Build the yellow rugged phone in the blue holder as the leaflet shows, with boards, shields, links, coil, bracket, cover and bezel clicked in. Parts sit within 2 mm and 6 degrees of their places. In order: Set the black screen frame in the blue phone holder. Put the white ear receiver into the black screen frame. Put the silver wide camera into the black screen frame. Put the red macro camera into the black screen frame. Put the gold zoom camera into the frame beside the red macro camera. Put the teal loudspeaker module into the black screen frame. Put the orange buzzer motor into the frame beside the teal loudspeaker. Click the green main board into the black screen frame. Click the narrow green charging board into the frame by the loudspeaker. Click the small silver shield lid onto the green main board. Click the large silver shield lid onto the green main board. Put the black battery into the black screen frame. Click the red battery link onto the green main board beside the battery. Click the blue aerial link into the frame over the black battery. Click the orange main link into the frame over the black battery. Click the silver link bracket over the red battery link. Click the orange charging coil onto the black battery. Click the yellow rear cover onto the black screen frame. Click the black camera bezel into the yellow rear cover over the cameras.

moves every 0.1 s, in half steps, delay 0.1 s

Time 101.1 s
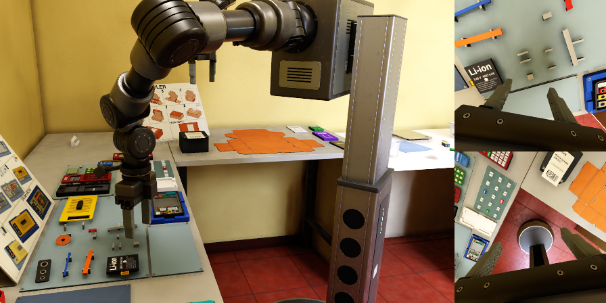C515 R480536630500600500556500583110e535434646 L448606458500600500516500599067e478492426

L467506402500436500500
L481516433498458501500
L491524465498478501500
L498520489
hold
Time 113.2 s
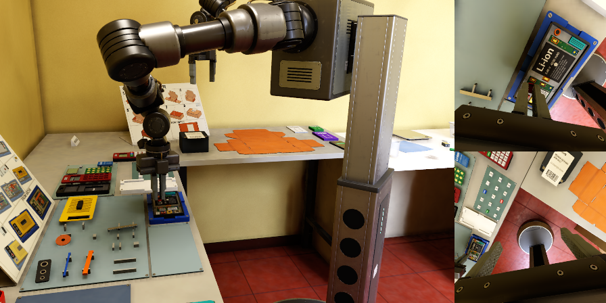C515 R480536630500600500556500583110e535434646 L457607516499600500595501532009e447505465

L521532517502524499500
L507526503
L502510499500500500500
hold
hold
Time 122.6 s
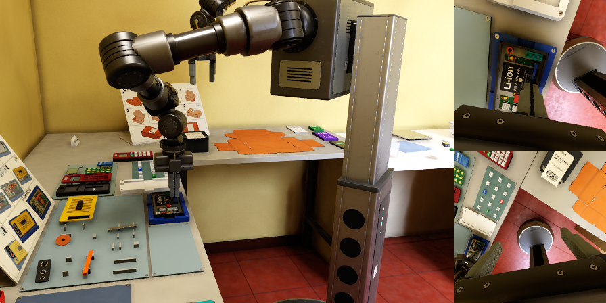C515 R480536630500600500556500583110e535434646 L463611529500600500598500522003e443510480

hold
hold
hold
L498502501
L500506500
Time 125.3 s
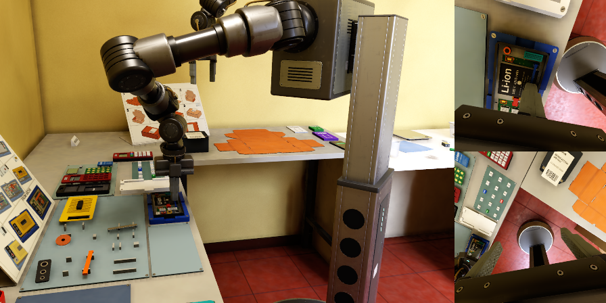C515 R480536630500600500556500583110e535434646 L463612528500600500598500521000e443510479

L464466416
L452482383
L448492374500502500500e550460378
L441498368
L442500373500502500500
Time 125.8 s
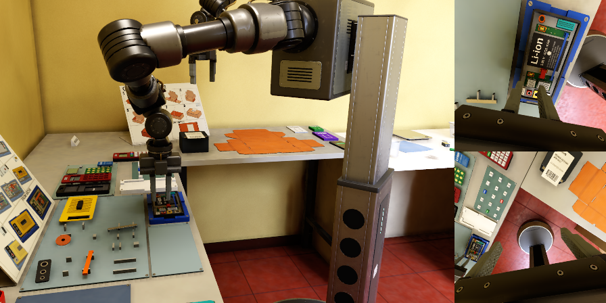C515 R480536629500600500556500583110e535434646 L453606505500600500598500520028e453501453

L444500371500502500500
L445500370
L445500370500502500500
L442500370500502500500
L442498373
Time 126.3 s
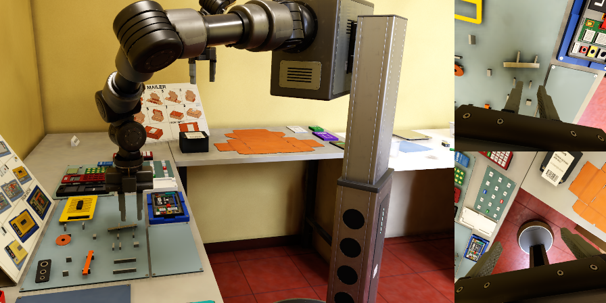C515 R480536629500600500556500583110e535434646 L439606474500600500598500519028e467496435

L444500371498502501500
L450502384498502501500
L458506400
L470516435500502500500
L485526467
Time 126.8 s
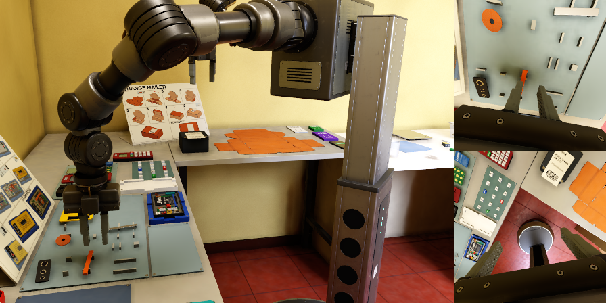C515 R480536629500600500556500583110e535434646 L427607445500600500598500518028e470495432

L494522492
hold
hold
hold
hold
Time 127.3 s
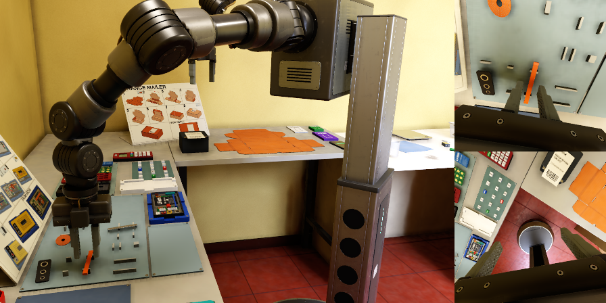C515 R480536630500600500556500583110e535434646 L426610443500600500599500517028e469497433

L501510502500500500488
L501520502
L501520502
L500512500
hold
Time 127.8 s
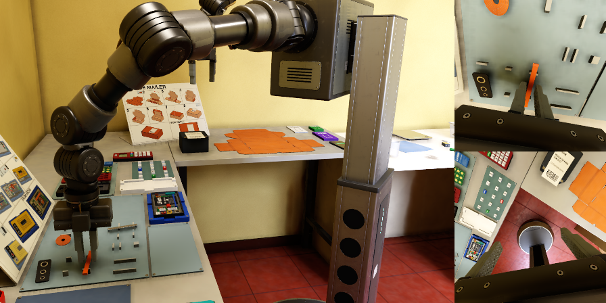C515 R480536630500600500556500583110e535434646 L426613443500600500599500517016e468498435

hold
L500500500
L500500500501500502484
hold
hold
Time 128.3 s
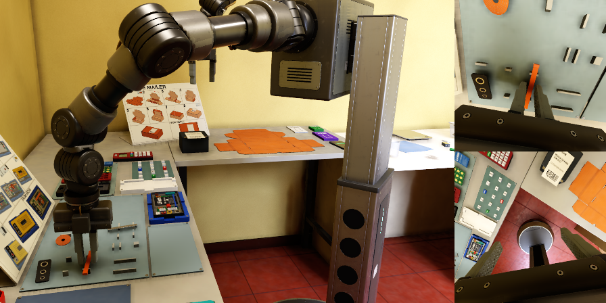C515 R480536630500600500556500583110e535434646 L426614443500600500599500517015e468498434

hold
hold
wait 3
L502478503
L505458514
L516454548
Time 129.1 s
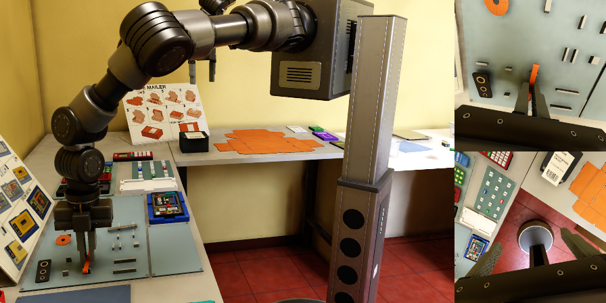C515 R480536629500600500556500583110e535434646 L426610444499600500599500517008e469496433

L528468587499498498500
L537484615
L539494628500498500500e469502526
L541500632500498500500
L539500631
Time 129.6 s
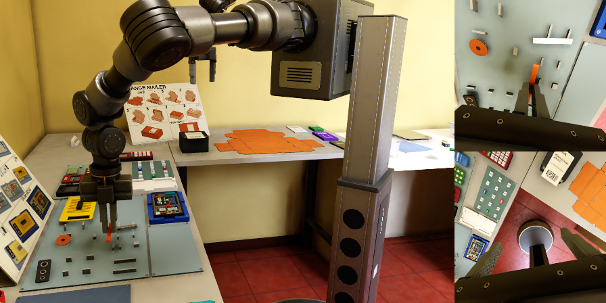C515 R480536630500600500556500583110e535434646 L434606470499600500598501518008e466495436

L544502628
L542500629502498499500
L543500630
L540500630
L540500630500498500500e442520600
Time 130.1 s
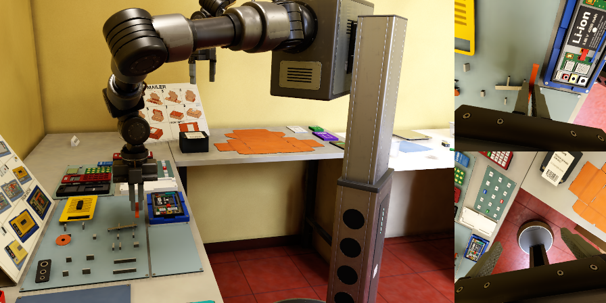C515 R480536629500600500556500583110e535434646 L444606501500600500598500520008e453501452

L540500625e446520609
L535504612500498500500e456520603
L529510589e469522586
L517522554
L509530523
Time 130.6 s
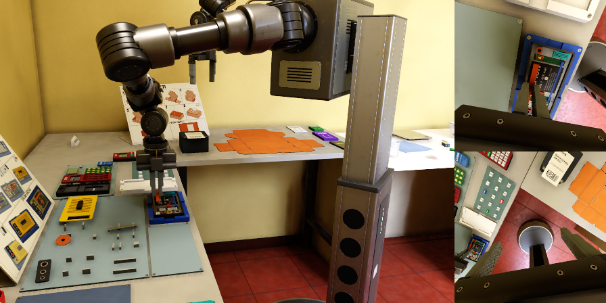C515 R480536630500600500556500583110e535434646 L452608526500600500598500521008e443506475

L502524503
L500510500
hold
hold
L500502500500498500500
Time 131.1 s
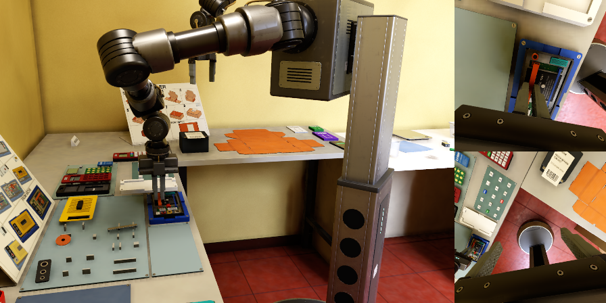C515 R480536629500600500556500583110e535434646 L452611527500600500598500521008e443508476

L499506498
L499508498
L502506499
L502504499
L500504500500500500510
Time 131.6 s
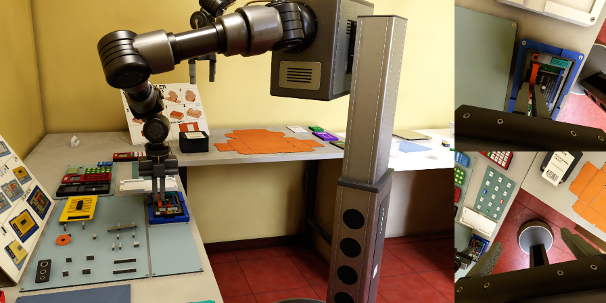C515 R480536629500600500556500583110e535434646 L452613526500600500598500522008e444509476

L500502500500500500505
hold
hold
hold
hold
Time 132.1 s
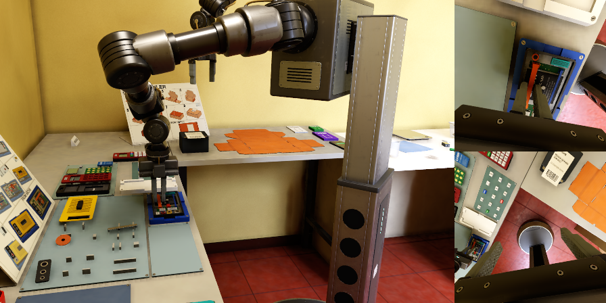C515 R480536630500600500556500583110e535434646 L452613526500600500598500522013e444509476

hold
L500496500
L500492500500500500487
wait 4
L500504500
L502510499
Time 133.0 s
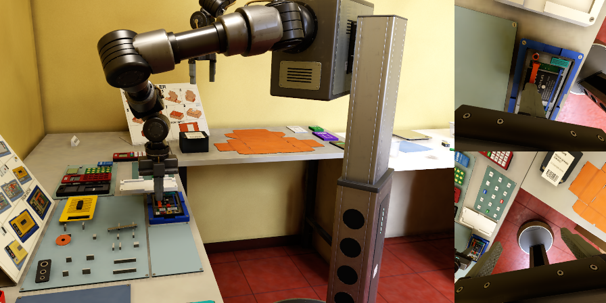C515 R480536630500600500556500583110e535434646 L452612526500600500598500522000e444508476

L502514499
L500514500
L500514500
hold
L500514500499500498500
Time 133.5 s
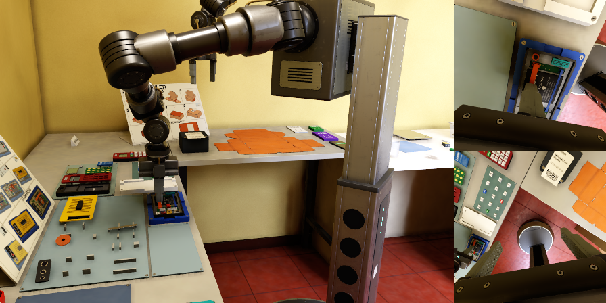C515 R480536630500600500556500583110e535434646 L452613526499600500598501522000e444509476

hold
hold
L501490497500498500500
L497468492500492500528
L486458469500462500500
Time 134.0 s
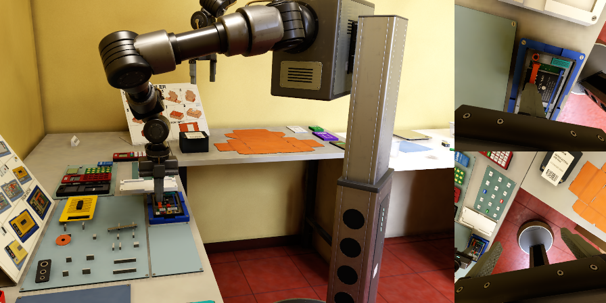C515 R480536630500600500556500583110e535434646 L452612526500600500597500523000e444508475

L478464443500428500500
L470480421500400500500e526474421
L467492413500392500500
L463500411500388500500
L465502413500388500500
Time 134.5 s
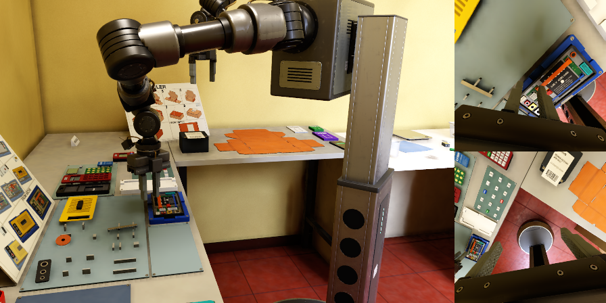C515 R480536629500600500556500583110e535434646 L446606510500600500561500579028e450502458

L463500414501388502500
L466500414500390500500
L470504424500404500500
L476512436500420500500
L484526462498450501500
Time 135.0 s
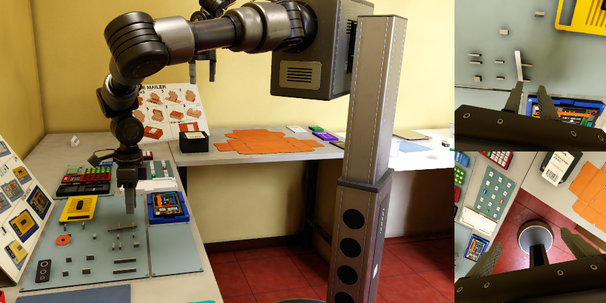C515 R480536629500600500556500583110e535434646 L438607490500600500477500597028e459501445

L493534483498478501500
L497526499
L500510500500500500500
L501500502
hold
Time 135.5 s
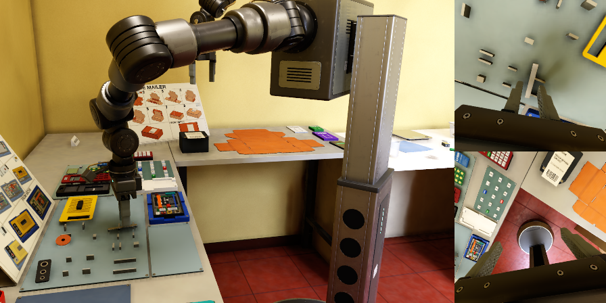C515 R480536630500600500556500583110e535434646 L436612487500600500462500592028e458502445

hold
L501510502500500500489
L501518502e494504509
L501520502e494504509
L499514503e494502509
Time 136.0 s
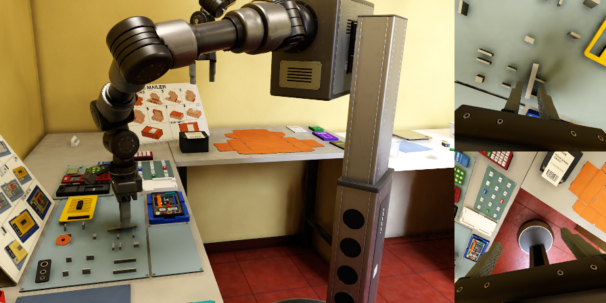C515 R480536630500600500556500583110e535434646 L436614487500600500462500592019e458503447

hold
hold
hold
L500500500500500500483
hold
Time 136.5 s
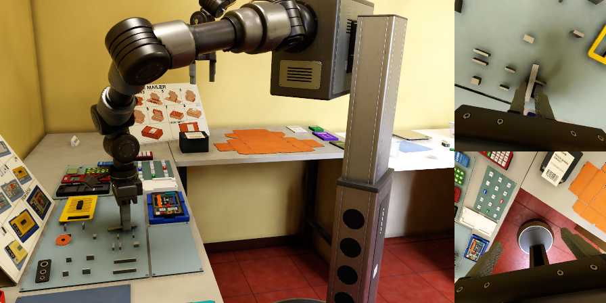C515 R480536630500600500556500583110e535434646 L436615487500600500462500592013e457503447

hold
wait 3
L502480499
L505460504
L521450524500504500500
L542456551500508500500
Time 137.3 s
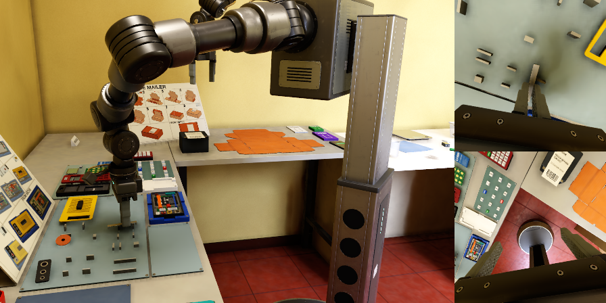C515 R480536629500600500556500583110e535434646 L437611487500600500462500592009e458501445

L562472574500512500500
L571490587500516500500
L578500592499516498500
L576502591499516498500e459526574
L566506576500512500500e463522574
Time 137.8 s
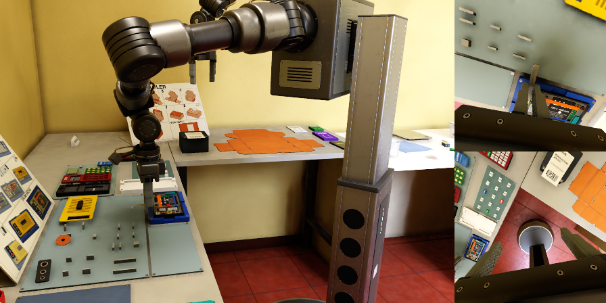C515 R480536630500600500556500583110e535434646 L452606506500600500473500596009e451505457

L552512562500510500500
L529522536
L513528515
L503522501
hold
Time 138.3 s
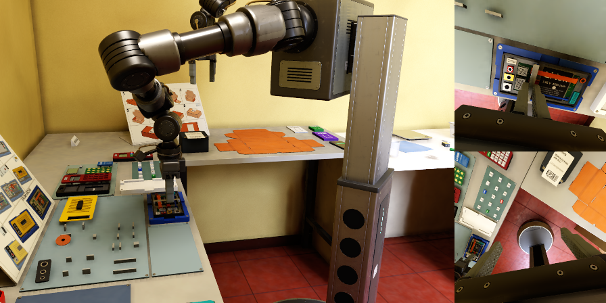C515 R480536630500600500556500583110e535434646 L461611517500600499478501598009e448510466

hold
hold
hold
L501504502500502500500
L500506500
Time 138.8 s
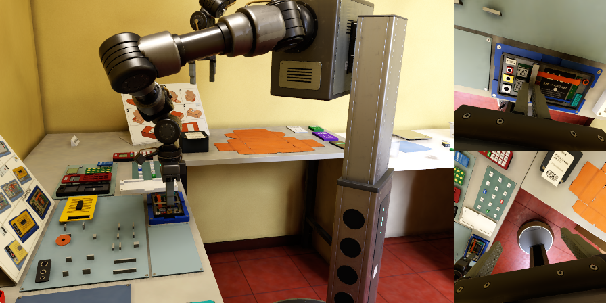C515 R480536630500600500556500583110e535434646 L461611517500600500478500598009e448510466

L500508500
L500506500
L503506501
L502504499500500500510
L500502500500500500505
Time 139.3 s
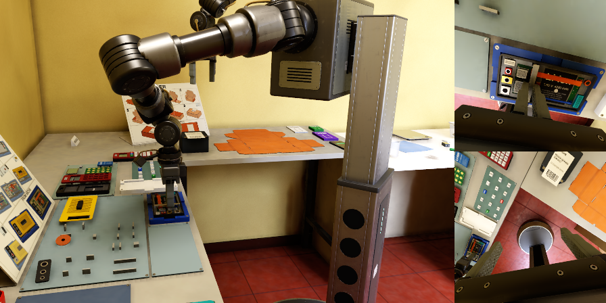C515 R480536630500600500556500583110e535434646 L462613517500600500479500598009e448511467

hold
hold
hold
L500496500
L500492500
L492492498
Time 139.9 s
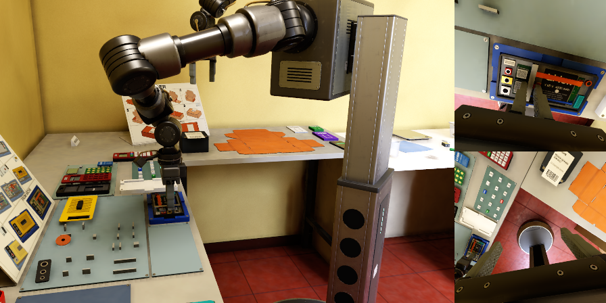C515 R480536630500600500556500583110e535434646 L461612517500600500479500598014e448511466

L486494497
hold
hold
hold
L500500500500500500486
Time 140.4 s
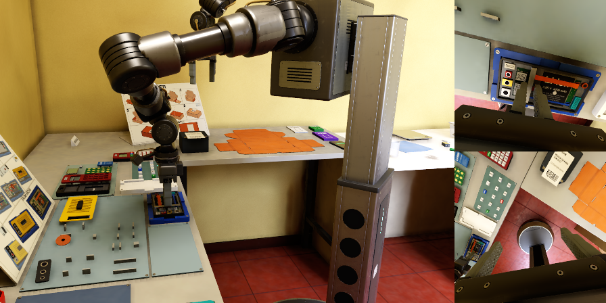C515 R480536630500600500556500583110e535434646 L460612517500600500479500598014e448510466

hold
hold
hold
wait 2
L500502500
L500508500
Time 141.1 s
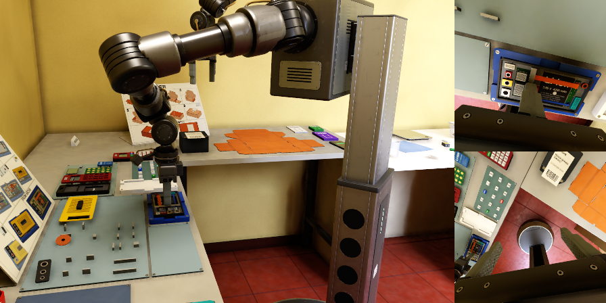C515 R480536630500600500556500583110e535434646 L459612517500600500479500598000e448510466

L500512500
L500512500
L500512500
hold
hold
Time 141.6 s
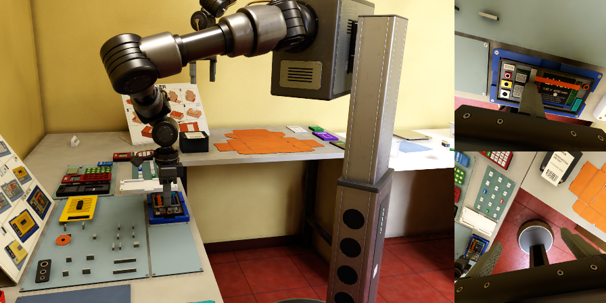C515 R480536630500600500556500583110e535434646 L459613517500600500479500598000e448511466

hold
L499488498500502500500
L492468491501506502540
L461460468500526507540
L429468439501550512540
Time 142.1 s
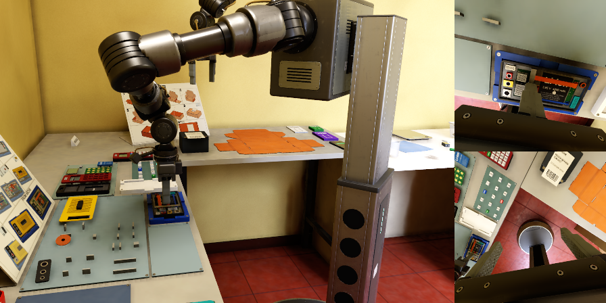C515 R480536630500600500556500583110e535434646 L457608514498600500485500599008e449507462

L409484420501566516533
L397494410504574517500
L396498411507574517500
L393498411508576519500
L395498414511576517500
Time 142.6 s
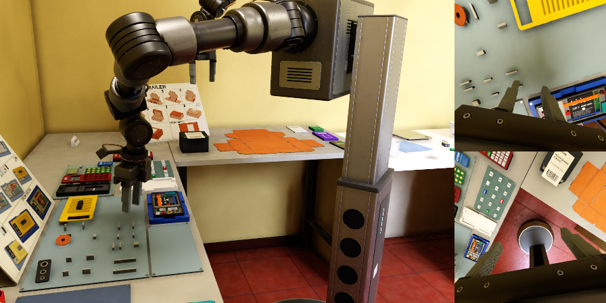C515 R480536629500600500556500583110e535434646 L433606494487599508543498590041e461500442

L397498413513578515500
L398498415515578514500
L401500415516576513500e495500503
L412504424514568510500e478508525
L428508440512554507500
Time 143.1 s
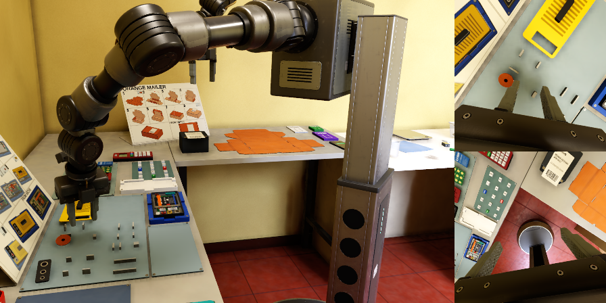C515 R480536629500600500556500583110e535434646 L409606473488595529588497548041e463499439

L458520463508534504500
L480528485504516502500
L499524496
hold
hold
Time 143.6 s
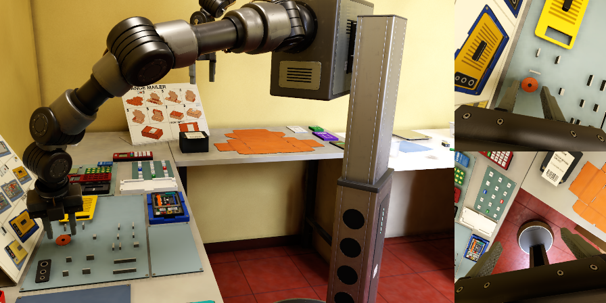C515 R480536629500600500556500583110e535434646 L403611468492594534594496533041e459503445

hold
hold
L499510503
L499522506
L499524506499500498500
L499518506
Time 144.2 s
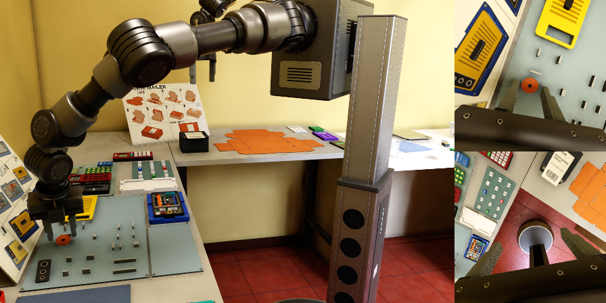C515 R480536629500600500556500583110e535434646 L403613469492594534594497533041e458505447

L499508503
L501504502
L500500500
L500500500500500500460
hold
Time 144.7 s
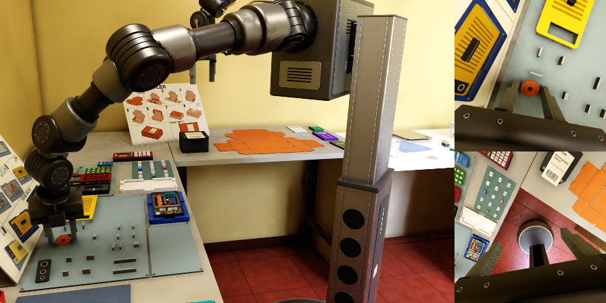C515 R480536629500600500556500583110e535434646 L403615469492594533594496533041e457506448

hold
hold
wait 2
L501476502
L506456505
L525446526497498499500
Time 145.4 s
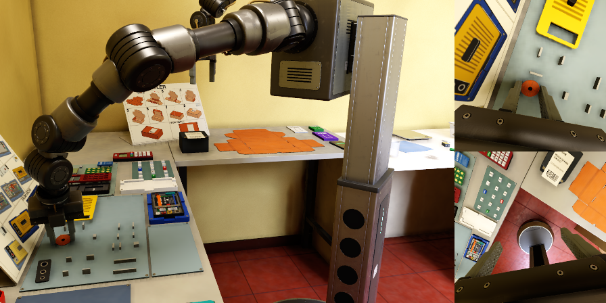C515 R480536629500600500556500583110e535434646 L403613469492594533594496533033e458504446

L552458554491494497500
L571474580488490496500
L583490593485488496500
L587500596484488494500
L589502599484488494500
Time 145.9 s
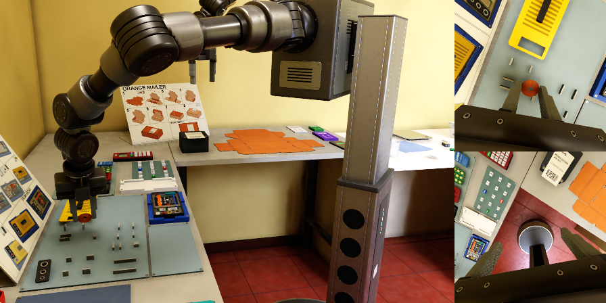C515 R480536630500600500556500583110e535434646 L417606485492597524592498540033e461498441

L590502596485488493500e470504538
L590502596485490493500
L588500597485490493500
L590500596485488493500
L590500596485488493500
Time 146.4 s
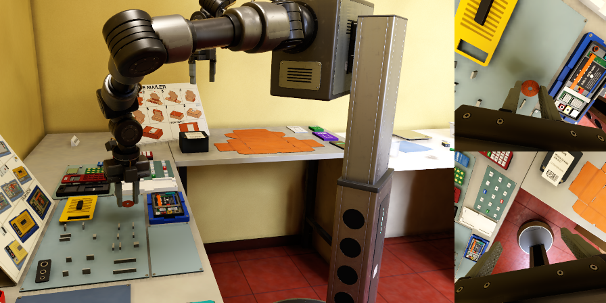C515 R480536629500600500556500583110e535434646 L438606509495599511587499549033e452502454

L586502594485488493500
L576506583487490495500e455524618
L562512566489490495500e467522605
L537522540493494497500
L517532518
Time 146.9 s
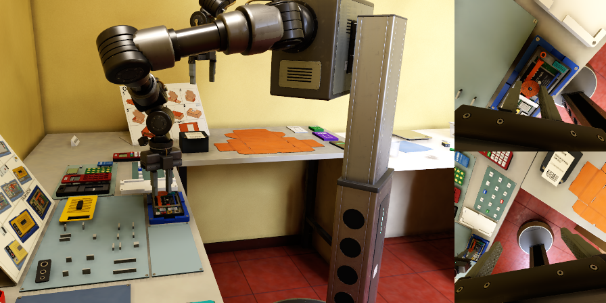C515 R480536630500600500556500583110e535434646 L457608528499600500583500556033e443508479

L503524501
hold
L499500498
hold
hold
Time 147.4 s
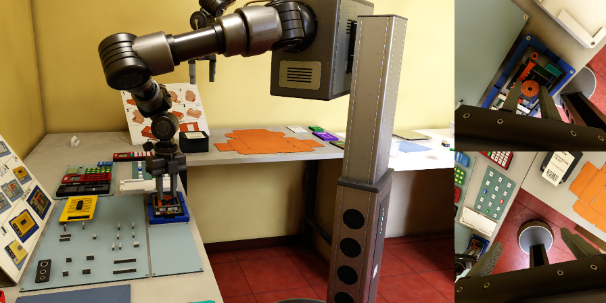C515 R480536629500600500556500583110e535434646 L458612529500600500582500557033e443510479

hold
L500504500
L502506499
L502506499
L500506500
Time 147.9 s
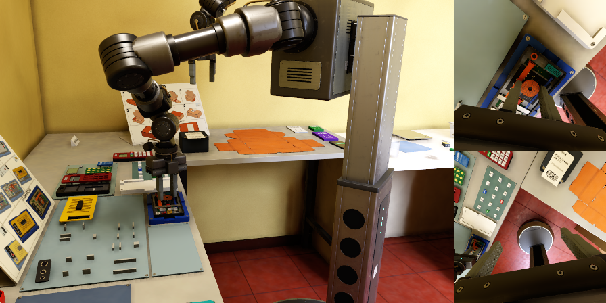C515 R480536629500600500556500583110e535434646 L458612529500600500582500557033e443510480

hold
L501504502499500498510
L502502499499500498503
L502500499500500500500
L502498499
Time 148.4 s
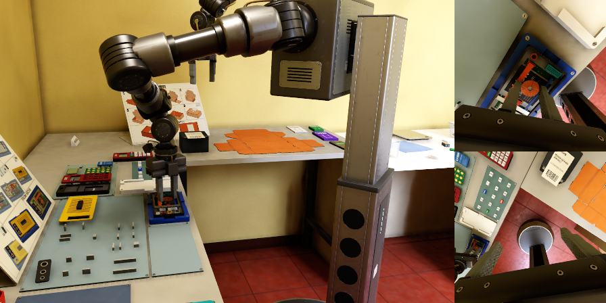C515 R480536630500600500556500583110e535434646 L458613529500600500582500557036e443511480

L502494499
L500492500
hold
hold
L500500500500500500464
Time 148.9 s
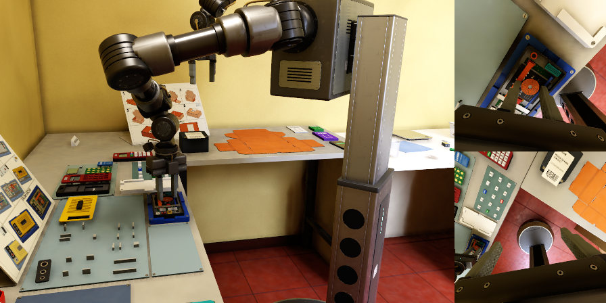C515 R480536630500600500556500583110e535434646 L458612529500600500582500557036e443510480

hold
hold
hold
hold
hold
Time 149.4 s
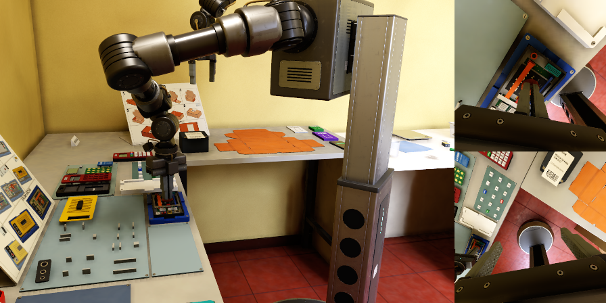C515 R480536630500600500556500583110e535434646 L458612529500600500582500557000e443510479

hold
L500504500
L500510500
L500514500
L502514499
L502516499
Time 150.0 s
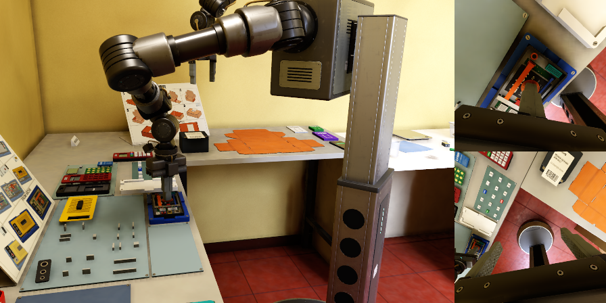C515 R480536629500600500556500583110e535434646 L458613529500600500582500557000e443511480

L502520499
hold
hold
L500496500
L493474497501502497526
L458460492500508500500
